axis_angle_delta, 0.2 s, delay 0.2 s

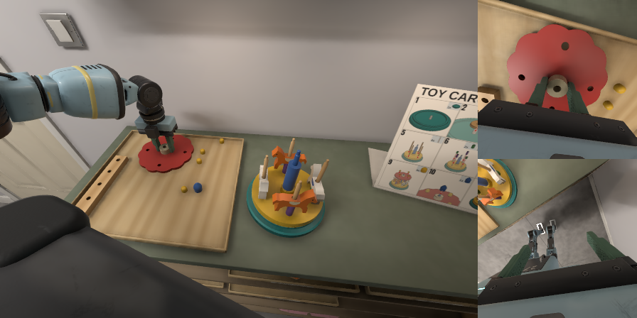R 300 -246 364, 0 0 -100, 0 -100 0, 110. L 534 462 32, -1 0 -100, 27 -96 0, 37. Base. Head 23 46. Camera 176 31 490, 64 27 -72, 39 -92 0

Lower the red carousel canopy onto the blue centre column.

right position: 0.0 0.0 0.0
left position: 0.0 -0.4 3.1; rotation: 0.48 -0.86 -0.14 0.2; gripper: 2.5
base: 0.0 0.0 0.0
